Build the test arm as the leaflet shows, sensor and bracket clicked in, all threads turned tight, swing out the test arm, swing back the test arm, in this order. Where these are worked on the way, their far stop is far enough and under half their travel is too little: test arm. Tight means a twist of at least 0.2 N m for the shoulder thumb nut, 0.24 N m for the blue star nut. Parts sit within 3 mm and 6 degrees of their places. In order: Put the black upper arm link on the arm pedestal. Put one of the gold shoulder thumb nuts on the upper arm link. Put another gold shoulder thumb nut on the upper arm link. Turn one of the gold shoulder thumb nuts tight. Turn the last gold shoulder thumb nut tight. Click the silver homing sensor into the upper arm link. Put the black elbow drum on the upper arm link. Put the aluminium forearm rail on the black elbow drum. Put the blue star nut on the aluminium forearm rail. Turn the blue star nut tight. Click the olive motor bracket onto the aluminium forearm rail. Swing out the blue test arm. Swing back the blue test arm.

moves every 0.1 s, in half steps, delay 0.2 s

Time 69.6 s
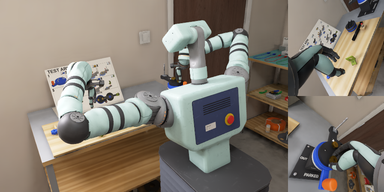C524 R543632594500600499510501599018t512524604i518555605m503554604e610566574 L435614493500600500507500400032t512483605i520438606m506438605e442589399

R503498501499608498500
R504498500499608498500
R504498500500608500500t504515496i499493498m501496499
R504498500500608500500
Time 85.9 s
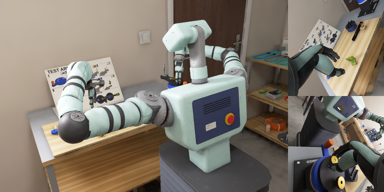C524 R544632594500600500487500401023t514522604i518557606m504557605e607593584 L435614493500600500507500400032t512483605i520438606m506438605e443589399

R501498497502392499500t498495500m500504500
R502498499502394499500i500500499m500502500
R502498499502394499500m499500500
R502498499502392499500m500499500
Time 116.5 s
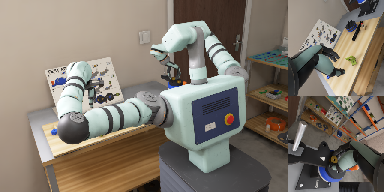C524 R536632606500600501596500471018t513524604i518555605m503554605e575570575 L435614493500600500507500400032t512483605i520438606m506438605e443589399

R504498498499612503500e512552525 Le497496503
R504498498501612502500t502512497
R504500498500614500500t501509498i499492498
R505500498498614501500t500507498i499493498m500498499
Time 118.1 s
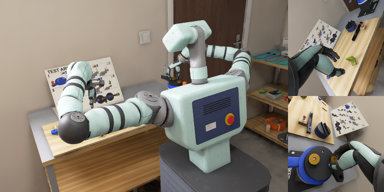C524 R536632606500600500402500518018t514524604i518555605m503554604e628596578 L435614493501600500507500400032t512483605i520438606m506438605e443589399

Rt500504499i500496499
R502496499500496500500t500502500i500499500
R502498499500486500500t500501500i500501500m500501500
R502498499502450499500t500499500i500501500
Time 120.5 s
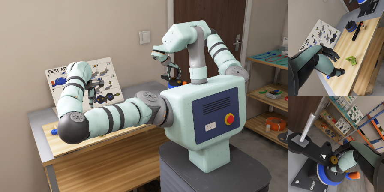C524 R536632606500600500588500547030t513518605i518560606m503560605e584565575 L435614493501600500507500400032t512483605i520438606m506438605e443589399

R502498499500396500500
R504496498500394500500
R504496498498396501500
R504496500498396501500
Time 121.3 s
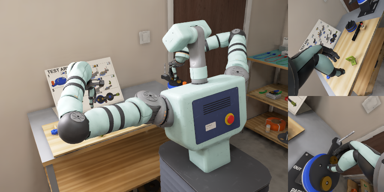C524 R536632606501600501448500585030t513518605i518560606m503560605e620570573 L435614493501600500507500400032t512483605i520438606m506438605e443589399

hold
R502498499498498501500
R502498499
hold
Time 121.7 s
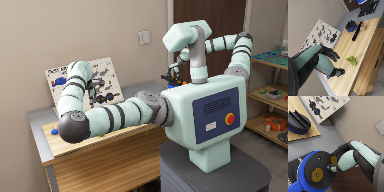C524 R536632606500600501427499568030t513518605i518560606m503560605e625573573 L435614493501600500507500400032t512483605i520438606m506438605e443589399

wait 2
Rt500506500i500494500m500496501
hold
Rm500495500
Rt500505499i500496499m500498499
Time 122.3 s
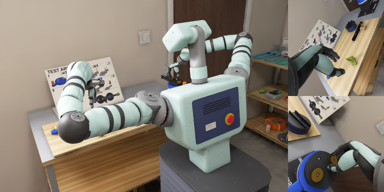C524 R536632606500600500427500569025t513520605i518557606m503558606e625573573 L435614493500600500507500400032t512483605i520438606m506438605e443589399

Rt501509498i499493498m500498499
Rt500506498i500496498m500500499
R502498499500526500500t500505499i500497499
R502498499500572500500t500504499
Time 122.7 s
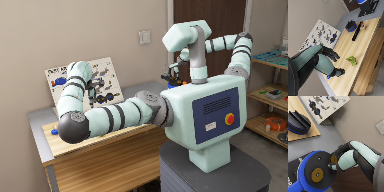C524 R536632606500600500429500571020t513523604i518555605m503555605e625573573 L435614493500600500507500400032t512483605i520438606m506438605e443589399

R502498499500604500500t501506499i499495499
R500496500500616500500t501507498i499494498m500499500
R500496500502616499500t502509498i499493498e395466506
R502498499502616499500t502511497i499492498m500498500
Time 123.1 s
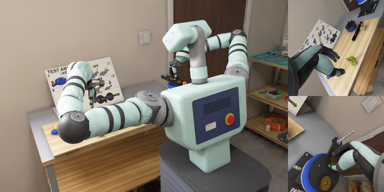C524 R536632606499600499487501599019t512523604i518555605m503555604e612568575 L435614493500600500507500400032t512483605i520438606m506438605e443589399

R502496499502616499500t502512497
R503496501500618500500t502514496i499491498m500498499
R504498498500618500500
R504498498499616498500t503513497m501497499
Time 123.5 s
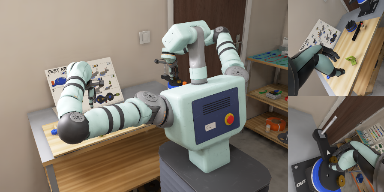C524 R536632606499600500568500573018t511523604i518554605m503554605e590565575 L435614493500600500507500400032t512483605i520438606m506438605e443589399

R504498498499614498500t503511498i500493498m501498500
R504498498500614500500t503509498i500494498
R504498498501614502500t503507499i500495499m500499500
R504498498501614502500t502505499i499496499
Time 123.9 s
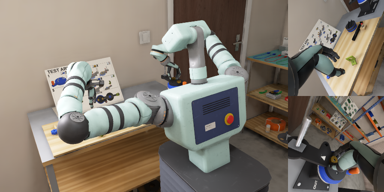C524 R536632606500600500600500493018t512524605i518555606m504555605e576569575 L435614493500600500507500400032t512483605i520438606m506438605e443589399

R504498498500614500500t502504499m500499500
R504498498498612501500t501503499i499497499
R504500498499612503500t501502499m500500499
R504500498501614502500i500497499
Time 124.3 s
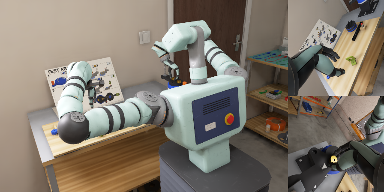C524 R536632606500600501549501413020t513523605i518556606m504555605e576578579 L435614493500600500507500400032t512483605i520438606m506438605e443589399

R504500498500614500500
R504498498498614501500t500506499i500494499m500499500
R504498498499616503500t501511498i499491498m500497500
R502498499502616504500t502515496i499488497m500495499
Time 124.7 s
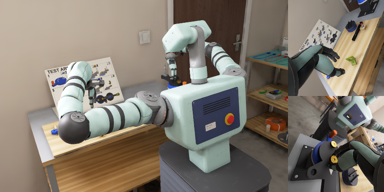C524 R536632606501600501476501403020t513523604i518555605m503555604e595589584 L435614493501600500507500400032t512483605i520438606m506438605e443589399

R502498499502616504500t502513496i499489497
R502498499502616504500t501509498i499492498m500497499
R500498500502616504500t501506498i499494498m500498499
R500498500502616504500t500504499i499495499m500499500
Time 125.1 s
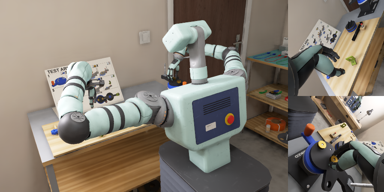C524 R537632606501600501410502457018t513525604i518555606m503554605e618594582 L435614493501600500507500400032t512483605i520438606m506438605e443589399

R501498497500588504500t500503499e541478479
R501496497500542504500t499503499i500496499m501500500
Rt500502500
Ri500497499
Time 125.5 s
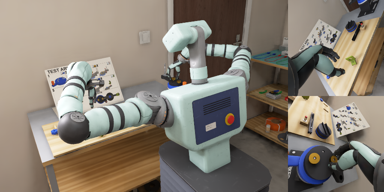C524 R536632606500600500402500519019t513523604i518555606m503554605e628591577 L435614493501600500507500400032t512483605i520438606m506438605e443589399

Rt500504499i499497499
R502498499503496501500t500502500i500498500
R502498499502494499500t500500499i500499500
R502498499500470500500t500499500i500501500m500501500
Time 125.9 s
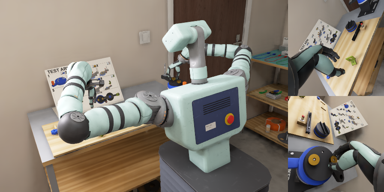C524 R536632606500600501402499517020t513523605i518556606m504555605e628591577 L435614493500600500507500400032t512483605i520438606m506438605e443589399

R502498499499430498500t500498500i500502500m500502500
R502498499499402498500t500497500i500502500m500503500
R502498499500394500500t500497500i500503500m500503500
R502498499501392502500t500497500i500503500m500503500
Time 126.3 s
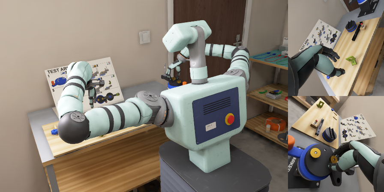C524 R537632606501600500404501472024t513521605i518558606m504557605e621594580 L435614493500600500507500400032t512483605i520438606m506438605e443589399

R501498497502394499500i500503500
R500498496501394497500
R501498497501394497500m500501500
R501498497501392497500i500502499
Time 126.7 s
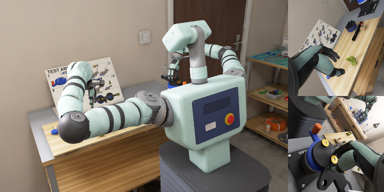C524 R537632606499600500454500411030t513518605i518561606m504559605e603592584 L435614493500600500507500400032t512483605i520438606m506438605e443589399

R501498497503392497500
R502496499504394498500i500501500
R504496498504394498500i500499500
R504496498503394497500
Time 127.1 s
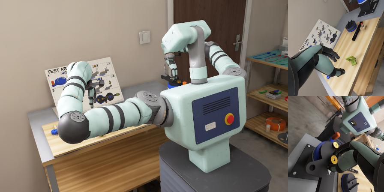C524 R536632606498600500533500405031t513518605i518563605m504560605e582583581 L435614493500600500507500400032t512483605i520438606m506438605e443589399

R504496500503394497500
R504496500503392497500
R506496499504392498500
R506498499504394498500
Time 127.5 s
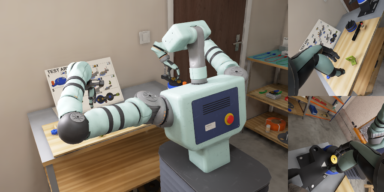C524 R536632606499600499591501458031t513518605i518561605m504560605e574573576 L435614493501600500507500400032t512483605i520438606m506438605e443589399

R504498500502394499500
R502496499502394499500
R502496499502394499500
R502496499500396500500e568490504
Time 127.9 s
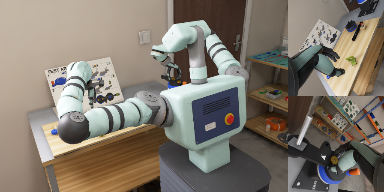C524 R536632606500600500592500538031t513518605i518561605m504560605e581565574 L435614493501600500507500400032t512483605i520438606m506438605e443589399

R502496499500396500500
R504498500500396500500
R504498498500396500500
R504496498498396501500
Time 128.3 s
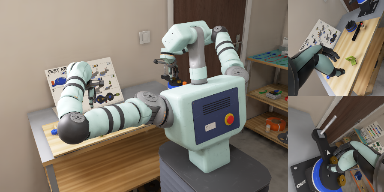C524 R536632606501600501536499593031t513518605i518561605m504560605e598563574 L435614493501600500507500400032t512483605i520438606m506438605e443589399

R504496500498396501500
R504498500499394503500
R504500500498396501500
R505498502499420503500
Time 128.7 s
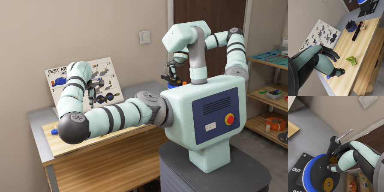C524 R536632606501600501448500585031t513518605i518561605m504560605e618569573 L435614493501600500507500400032t512483605i520438606m506438605e443589399

R503496503500464504500
R501496502499492503500
hold
R502498499
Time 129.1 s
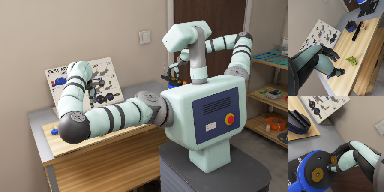C524 R536632606500600501427499568031t513518605i518561605m504560605e624572572 L435614493500600500507500400032t512483605i520438606m506438605e443589399

Rt499505500i499496500m499496500
hold
Rt500505500i500496500m500496500
Rt500501500i501500500m500501500
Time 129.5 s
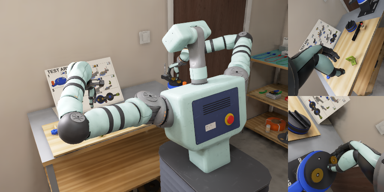C524 R536632606499600501427499569024t513521605i517558605m503557605e624573572 L435614493500600500507500400032t512483605i520438606m506438605e443589399

Rt500505499i500498500m501500500
Rt501510497i499495499m500498499
Rt501514496i499492498m500496499
hold
R500498500499526498500t501514496i500492498m500496499
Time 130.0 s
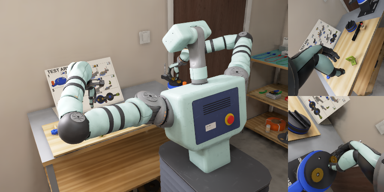C524 R536632606499600501427499569019t513524604i517556605m504555604e625573572 L435614493500600500507500400032t512483605i520438606m506438605e443589399

R500498500497572499500
R500498500500606500500e432466509
R500498500503616501500t502514496
R500498500502618499500
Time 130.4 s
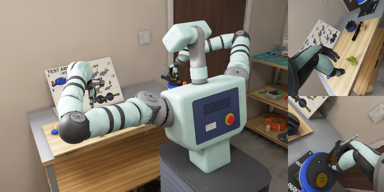C524 R536632606500600499466500594018t512524604i518555605m503554604e616569574 L435614493500600500507500400032t512483605i520438606m506438605e443589399

R500498500500618500500
R502498499500616500500
R502498499502616499500
R503498501502616499500
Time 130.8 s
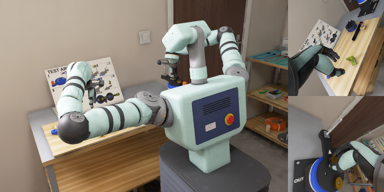C524 R536632606499600500551501586018t511524604i518555605m503554604e595564575 L435614493500600500507500400032t512483605i520438606m506438605e442589399

R504498498500616500500
R504498498500616500500t504513496
R504498498500616500500
R504498498500616500500
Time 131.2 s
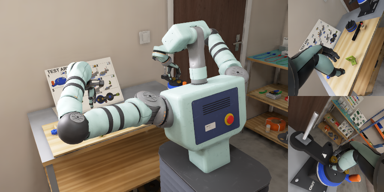C524 R536632606499600500599501515018t512524604i518555605m503554604e579567575 L435614493500600500507500400032t512483605i520438606m506438605e443589399

R504498498500616500500
R504498498500614500500
R504498498499614503500
R504498498499614503500
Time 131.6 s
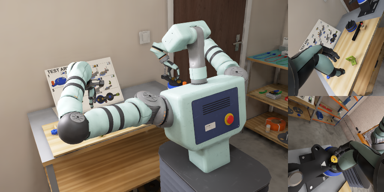C524 R536632606500600501567501426018t513525604i518556605m503554604e574576577 L435614493500600500507500400032t512483605i520438606m506438605e443589399

R505500498498614501500
R505500498500614500500i499491497e592558528
R503498497501614502500
R503498497501616502500
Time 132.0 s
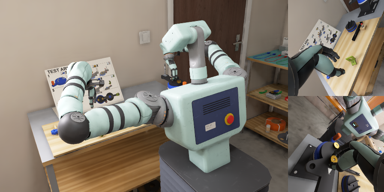C524 R536632606501600501497501400018t513525604i518555605m503554604e589587584 L435614493501600500507500400032t512483605i520438606m506438605e443589399

R504498498499616503500
R502498499500616504500
R501498497502616504500
R501498497502616504500
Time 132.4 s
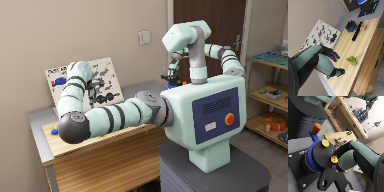C524 R536632606501600500421501439018t513525604i518555605m503554604e613594583 L435614493501600500507500400032t512483605i520438606m506438605e443589399

R501498497502616504500
R501496497500588504500
R499496498502540504500
hold
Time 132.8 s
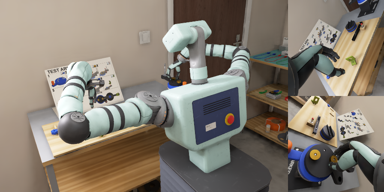C524 R537632606500600500401500515018t513525604i518556605m503554604e627592577 L435614493501600500507500400032t512483605i520438606m506438605e443589399

hold
hold
R501498497500496500500t501507498i499496499m500499499
R501498497500484500500t499500500i500500501m500500501
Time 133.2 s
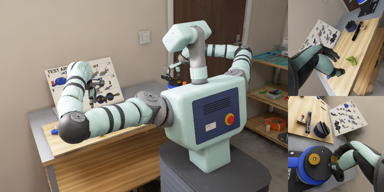C524 R537632606500600500402500519018t514525604i518556605m503554604e628592577 L435614493500600500507500400032t512483605i520438606m506438605e443589399

R501498497502448499500t500499500i500501500m500501500
R502498499502412499500t500498500i500501500m500502500
R502498499500396500500t500498500i500502500m500502500
R499498498500394500500t500497500i500503500m500503500
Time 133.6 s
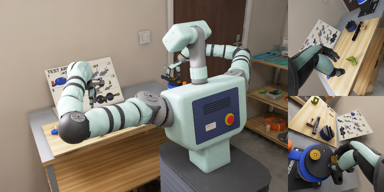C524 R537632606500600501402500482021t514523604i518557605m503556605e624594579 L435614493500600500507500400032t512483605i520438606m506438605e443589399

R501498497502394499500
R501498497502392499500
R501498497501392497500
R501498497503394497500
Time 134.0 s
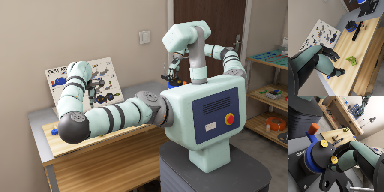C524 R537632606499600500445499416027t514520604i518560605m503558605e605593584 L435614493500600500507500400032t512483605i520438606m506438605e443589399

R501498497503394497500
R502498499503394497500
R502498499504394498500i501499500
R502498499504392498500
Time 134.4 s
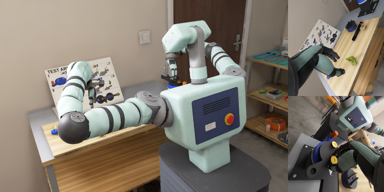C524 R536632606499600500522500403027t514520604i518560605m503558605e584584582 L435614493500600500507500400032t512483605i520438606m506438605e443589399

R504498500503392497500
R507498501503392497500
R507498501504392498500
R504498500504394498500
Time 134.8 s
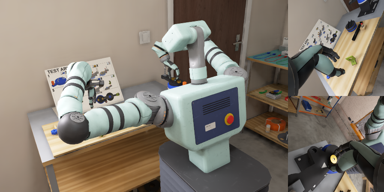C524 R536632606499600499586500449027t514520604i519559605m503558605e574574577 L435614493501600500507500400032t512483605i520438606m506438605e443589399

R503496501502394499500i499500500
R503496501502394499500
R502498499502396499500t499499500m500501500
R504496498500396500500i500501500e563486504
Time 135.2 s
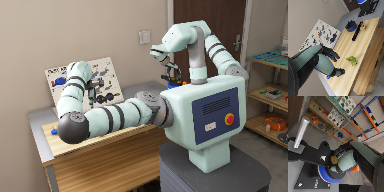C524 R536632606500600500596500529027t514520604i518559605m503558605e580566574 L435614493501600500507500400032t512483605i520438606m506438605e443589399

R504496498500396500500m500501500
R504498498501396502500t499499500m500501500
R504498498500396500500
R502498499500396500500
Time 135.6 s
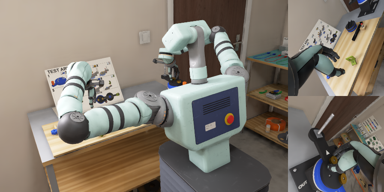C524 R536632606500600501545499589028t513519604i518560605m503560605e596563574 L435614493501600500507500400032t512483605i520438606m506438605e443589399

R503498501498396501500
R504498500498394501500
R504498500498394501500
R505498502499404503500
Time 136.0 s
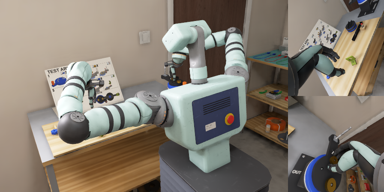C524 R536632606501600501466500594029t513519604i518560605m503560605e615568574 L435614493501600500507500400032t512483605i520438606m506438605e443589399

R503496503500442504500
R503496503499480503500
Rm500501500
hold
